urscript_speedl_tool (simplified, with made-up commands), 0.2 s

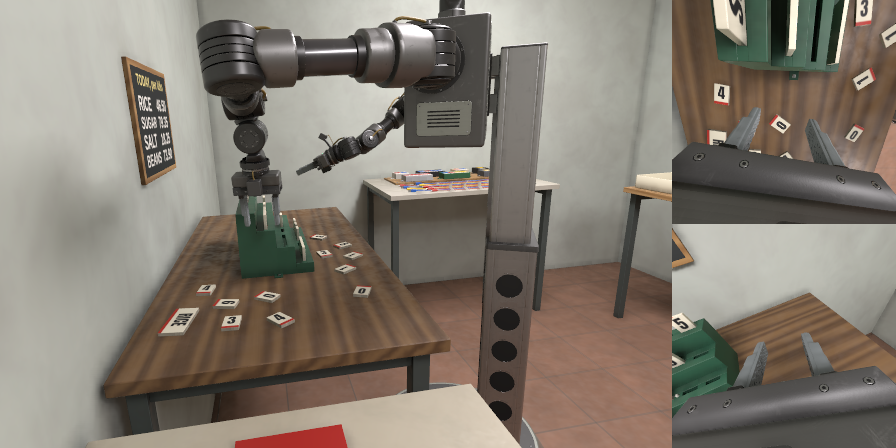R -144 203 1610, -91 39 11, 11 -2 99, 48. L -192 243 987, 2 99 14, 100 -1 -2, 63. Base. Camera 419, -1 25 97, 100 4 0

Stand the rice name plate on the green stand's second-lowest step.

right: speedl(in_tool([0.000, 0.000, 0.000, 0.00, 0.00, 0.00]), a=5)
right: rq_move(144)
left: speedl(in_tool([-0.194, -0.159, 0.087, -0.01, -0.18, -0.07]), a=5)
left: rq_move(109)
set_base([0.000, 0.000, 0.00])
